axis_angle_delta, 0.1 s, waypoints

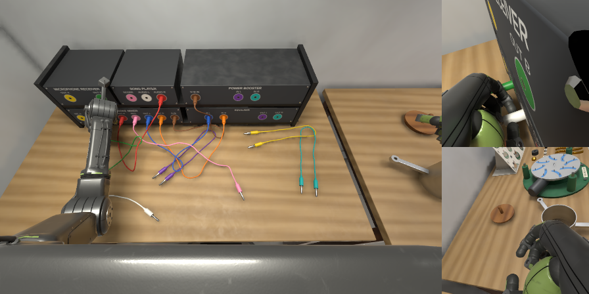R 395 -518 277, 74 8 -67, -5 -98 -17, 14, tips 17 27 106, 17 68 108, 6 44 74, -10 40 66, -22 39 59. L 567 445 55, 44 -3 -90, 1 -100 4, 4, tips 13 -34 103, 18 -61 108, 7 -45 63, -10 -44 55, -22 -42 50. Base. Head 0 58. Camera 91 -1 640, 52 0 -85, 0 -100 0

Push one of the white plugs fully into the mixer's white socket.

right position: 2.6 4.6 -0.6; rotation: 0.00 -0.03 1.00 17.0; gripper: 1.5; thumb: 0.0 0.0 0.0; index: 0.0 0.0 0.0; middle: 0.0 0.0 0.0; ring: 0.0 0.0 0.0; little: 0.0 0.0 -0.1
left position: -0.1 0.0 0.1; rotation: -0.77 -0.17 -0.61 0.7; gripper: 1.8; thumb: 0.3 1.2 0.4; index: -0.1 -0.8 0.0; middle: 0.0 0.1 0.6; ring: 0.0 0.1 0.3; little: 0.1 0.3 0.4
base: 0.0 0.0 0.1
head: 0.4 -0.6
